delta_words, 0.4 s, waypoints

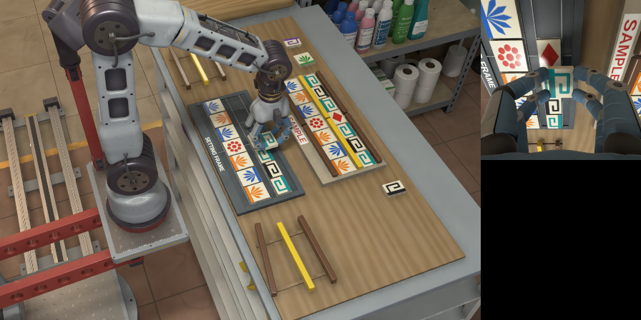R 75 1100 995, 0 100 -1, 93 0 37, 31, tips 18 -23 146, 18 24 146, -18 24 146, -18 -23 146. Base. Camera 1165, 0 77 64, 100 0 0

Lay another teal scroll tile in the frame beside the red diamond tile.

R left 45 down 9 away 70 tipaway 0 close 15t500510497i500485496m500488496r500512497 B500500500
